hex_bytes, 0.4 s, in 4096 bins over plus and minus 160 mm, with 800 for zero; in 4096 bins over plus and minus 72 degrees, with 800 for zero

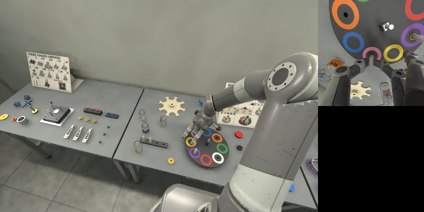R 249 768 479, -7 99 8, -72 1 -70, 8, tips 0 -16 175, 30 97 176, 0 14 176, -30 97 176. Base. Camera 855, 0 75 67, 100 0 0

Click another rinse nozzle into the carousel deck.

7FC812818800800800FFF800800800800800800800800800800800800800800800
